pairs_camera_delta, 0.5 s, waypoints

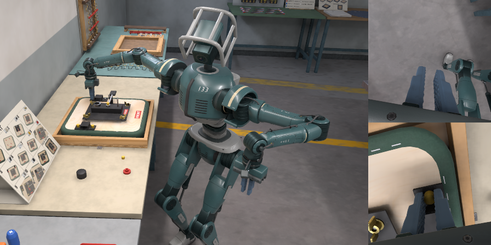R -552 -156 2108, -4 87 50, 1 -50 87, 15. L 229 247 1282, -4 86 51, -78 -35 52, 14. Base. Camera 1030, 4 -87 -50

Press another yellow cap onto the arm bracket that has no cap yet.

R: position x=+1 y=+0 z=-1 rotation rx=-0.5 ry=-0.5 rz=-0.2 grip=+10 | L: position x=+0 y=+0 z=+0 | base forward=+0 left=+1 turn_left=+0.0
